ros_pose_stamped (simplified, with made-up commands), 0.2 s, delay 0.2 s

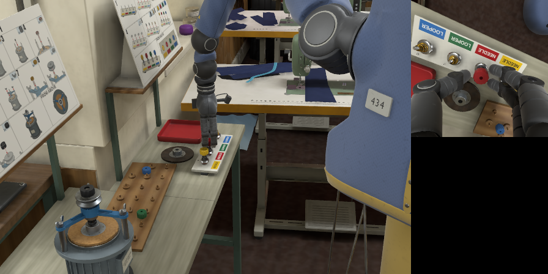R -8 -822 81, 0 0 -100, 55 84 0, 33, tips 0 -28 177, 15 27 178, -15 27 178. Base. Camera 1063 538 936, -55 -71 -44, -78 63 -4
pose: {position: {x: -0.0079, y: -0.8223, z: 0.0810}, orientation: {x: -0.284, y: -0.959, z: 0.001, w: 0.002}}
gripper: {position: 0.0327}
thumb: {thumb_x: 0.0000, thumb_y: -0.0284, thumb_z: 0.1768}
index: {index_x: 0.0152, index_y: 0.0271, index_z: 0.1783}
middle: {middle_x: -0.0152, middle_y: 0.0266, middle_z: 0.1779}
base: {forward: 0.0000, left: 0.0000, turn_left: 0.000}

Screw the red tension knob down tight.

pose: {position: {x: -0.0053, y: -0.8226, z: 0.0810}, orientation: {x: 0.119, y: -0.993, z: 0.000, w: 0.002}}
gripper: {position: 0.0333}
thumb: {thumb_x: 0.0000, thumb_y: -0.0285, thumb_z: 0.1768}
index: {index_x: 0.0152, index_y: 0.0273, index_z: 0.1782}
middle: {middle_x: -0.0152, middle_y: 0.0267, middle_z: 0.1779}
